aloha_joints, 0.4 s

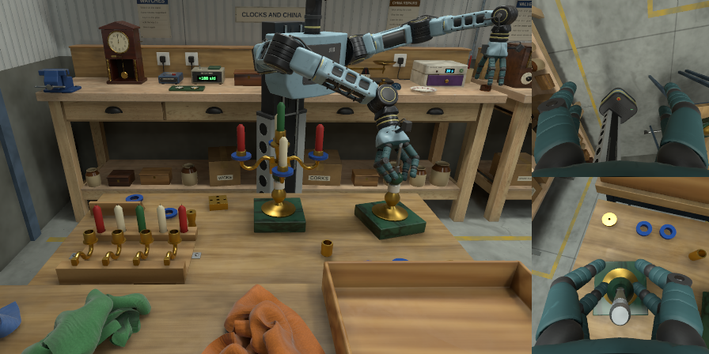R joints 104 33 -122 86 -116 59 -2, 648 -228 161, 55 -23 -80, -38 -92 0, 38, tips 19 -27 131, 19 27 131, -19 24 131, -19 -24 131. L joints 120 54 -113 56 -77 101 -47, 535 474 331, 0 0 -100, 69 -73 0, 112, tips 19 66 131, 19 -66 131, -19 -66 131, -19 66 131. Torso joints 679. Base. Camera 1147 -1086 574, -71 57 -42, 62 79 1
[2.094, 0.941, -1.973, 0.972, -1.343, 1.760, -0.821, 1.00, 0.019, 0.066, 0.131, 0.019, -0.066, 0.131, -0.019, -0.066, 0.131, -0.019, 0.066, 0.131, 1.820, 0.577, -2.137, 1.505, -2.024, 1.036, -0.034, 0.34, 0.019, -0.027, 0.131, 0.019, 0.027, 0.131, -0.019, 0.024, 0.131, -0.019, -0.024, 0.131, 0.679, 0.000, 0.000, 0.000]

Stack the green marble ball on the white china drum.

[2.095, 0.943, -1.973, 0.975, -1.343, 1.760, -0.820, 1.00, 0.019, 0.066, 0.131, 0.019, -0.066, 0.131, -0.019, -0.066, 0.131, -0.019, 0.066, 0.131, 1.821, 0.578, -2.139, 1.510, -2.027, 1.037, -0.030, 0.45, 0.019, -0.033, 0.131, 0.019, 0.033, 0.131, -0.019, 0.005, 0.122, -0.019, -0.003, 0.121, 0.679, 0.000, 0.000, 0.000]
